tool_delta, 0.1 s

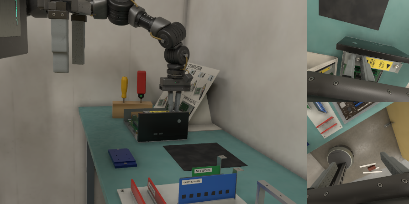R -129 50 509, 0 100 0, 3 0 -100, 110. L 91 287 1204, 0 100 0, -96 0 -28, 15. Base. Camera 411, 1 21 98, 100 -4 0

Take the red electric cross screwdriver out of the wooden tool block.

R500500500 L500500498500500500508 B500500500
